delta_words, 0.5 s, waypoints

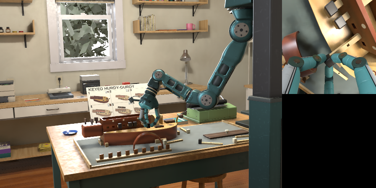R 25 385 1596, -4 98 17, 72 -9 69, 15, tips 0 -15 151, 12 7 151, -15 9 151. Base. Camera 503, 0 14 99, 100 3 0

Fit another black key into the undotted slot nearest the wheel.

R left 14 away 38 tipaway 0 close 15t498513493i487499494m519483486 B500500500
